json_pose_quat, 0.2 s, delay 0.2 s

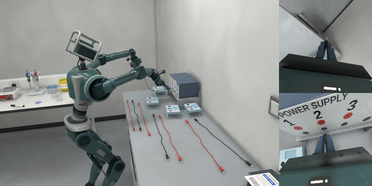R 697 -107 123, 65 -27 -71, -38 -92 0, 11. L 661 320 193, 31 5 -95, 93 17 32, 11. Base. Camera -402 -1605 765, 45 82 -34, 86 -50 -6
{"right": {"position": [0.697, -0.107, 0.123], "rotation": [0.072, 0.908, -0.181, 0.372], "gripper": 0.011}, "left": {"position": [0.661, 0.320, 0.193], "rotation": [0.106, 0.632, 0.758, 0.122], "gripper": 0.011}, "base": [0.000, 0.000, 0.000]}

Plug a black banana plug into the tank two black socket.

{"right": {"position": [0.703, -0.110, 0.120], "gripper": 0.000}, "left": {"gripper": 0.000}}
